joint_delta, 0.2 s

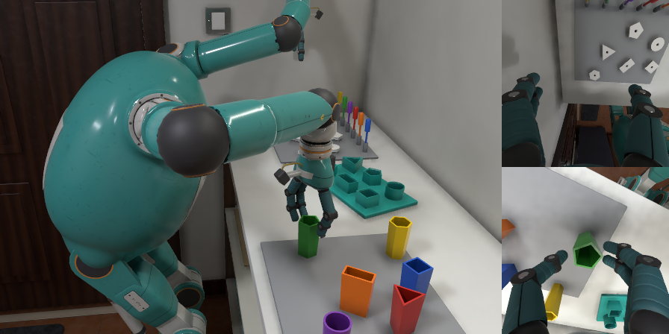R joints 94 113 -64 136 107 -82 -66, 340 -342 938, 0 1 -100, -40 92 0, 52, tips 0 -35 145, 12 34 146, -12 34 146. L joints 132 12 83 86 -105 -115 14, 475 417 1109, 0 0 -100, 0 -100 0, 126, tips 0 75 145, 12 -74 147, -12 -74 147. Torso joints 405. Base. Camera 113 -1094 1434, 13 89 -44, 99 -14 1

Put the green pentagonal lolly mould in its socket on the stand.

R498500499501497503501501t500499500i500501500m500501500
